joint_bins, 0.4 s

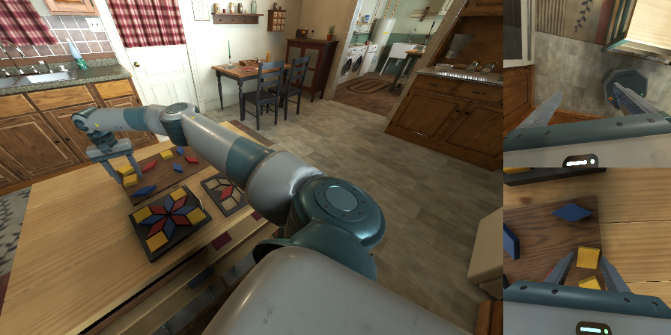R joints 91 19 -97 43 -84 86 -125, 809 -237 37, -1 0 -100, 51 86 -1, 66. L joints 2 113 17 126 120 -91 39, 377 440 258, 0 0 -100, 0 -100 0, 128. Torso joints 605. Base. Head -59 41. Camera 99 -70 539, 39 -65 -66, -85 -52 0

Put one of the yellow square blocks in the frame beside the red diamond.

128 129 128 130 128 126 129 81 128 128 128 128 128 128 128 255 128 128 128 128 128 128
